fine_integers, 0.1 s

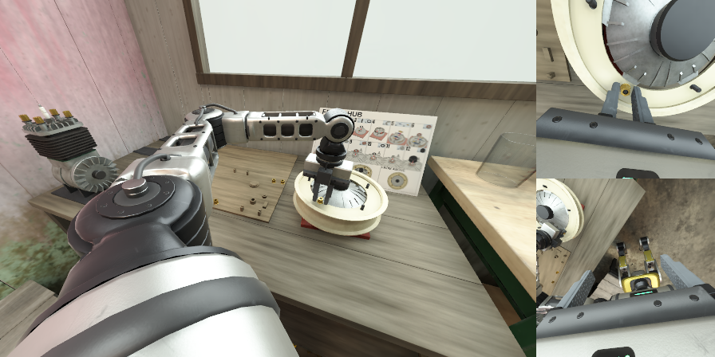R 340 25 488, 0 0 -100, 0 -100 0, 110. L 411 336 115, 1 0 -100, 54 -84 0, 21. Base. Head 60 35. Camera 85 76 450, 42 71 -57, 86 -51 0
34048,2505,48804,-31408,1,-7,11000,41136,33560,11512,-30148,-8828,-103,2101,0,0,0,10400,6022

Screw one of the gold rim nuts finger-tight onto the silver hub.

34047,2501,48801,-31408,0,-6,11000,41130,33587,11480,-29600,-10516,-95,2100,1,-2,0,10381,6014
